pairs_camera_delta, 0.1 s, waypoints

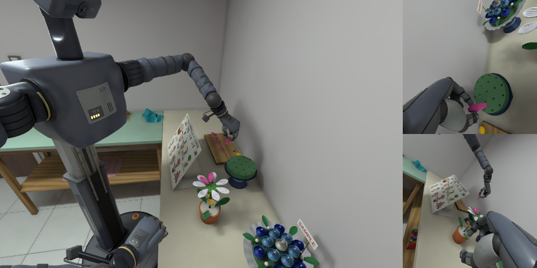R -144 304 540, 12 56 82, 37 -79 49, 18, tips 15 24 124, 15 70 125, 6 44 74, -10 40 66, -22 39 59. L 148 21 936, 6 66 75, -82 -39 41, 5, tips 15 -32 124, 15 -61 125, 6 -43 70, -10 -41 63, -22 -40 56. Base. Camera 802, 5 -84 -53

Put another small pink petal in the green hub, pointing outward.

R: position x=+0 y=+0 z=+0 grip=-1 thumb thumb_x=+0 thumb_y=+0 thumb_z=+0 index index_x=+0 index_y=+0 index_z=+0 middle middle_x=+0 middle_y=+0 middle_z=+0 ring ring_x=+0 ring_y=+0 ring_z=-1 little little_x=+0 little_y=+0 little_z=+0 | L: position x=-14 y=+6 z=-27 rotation rx=+0.6 ry=+13.2 rz=+9.3 grip=-5 thumb thumb_x=-1 thumb_y=-2 thumb_z=+0 index index_x=+0 index_y=+2 index_z=+0 middle middle_x=+0 middle_y=+0 middle_z=+1 ring ring_x=+0 ring_y=+0 ring_z=+0 little little_x=+0 little_y=+1 little_z=+1 | base forward=+0 left=+0 turn_left=+0.0
